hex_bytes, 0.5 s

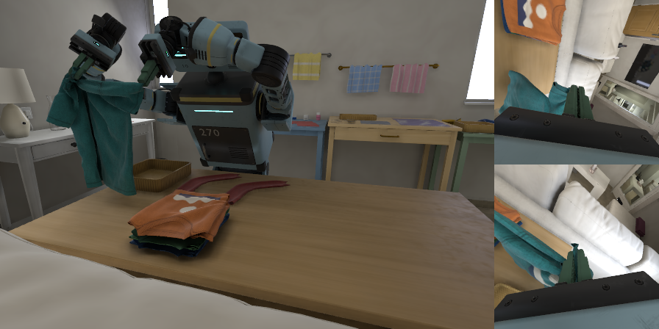R -474 -38 813, -22 65 -72, -77 -57 -28, 6. L -269 -15 761, -23 67 -71, -19 -75 -64, 2. Base. Camera 354, 0 27 96, 100 0 0

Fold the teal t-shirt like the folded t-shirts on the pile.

A168D26486D28FD70CF4F89595F6DD69F802807FA6800800800
